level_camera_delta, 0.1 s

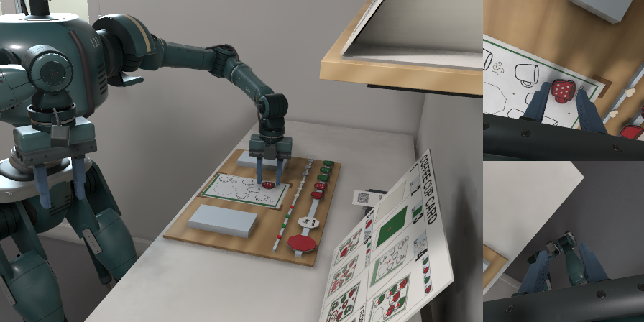R -281 368 695, -1 100 0, -78 -1 -63, 45. L 92 558 1178, 0 100 0, 99 0 -11, 40. Base. Camera 588, 1 39 92, 100 -3 0

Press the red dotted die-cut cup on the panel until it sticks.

R500500500 L500500500500500500471 B500500500
